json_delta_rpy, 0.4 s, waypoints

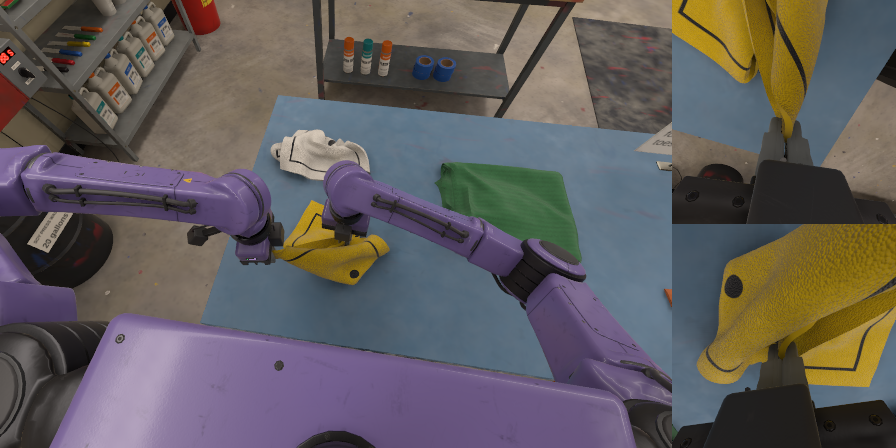R 401 32 903, 0 1 -100, 7 100 1, 4. L 306 179 974, 0 0 -100, -99 -17 0, 7. Base. Head 9 63. Camera 113 10 1536, 45 7 -89, 15 -99 0

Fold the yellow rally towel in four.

{"right": {"position": {"x": 6.7, "y": -12.4, "z": 48.3}, "rotation": {"roll": -0.3, "pitch": 0.1, "yaw": -10.2}, "grip": 0.00}, "left": {"position": {"x": 8.8, "y": -5.9, "z": 28.5}, "rotation": {"roll": 0.0, "pitch": 0.0, "yaw": -1.4}, "grip": 0.06}, "head": {"pan": 0.0, "tilt": -0.1}}
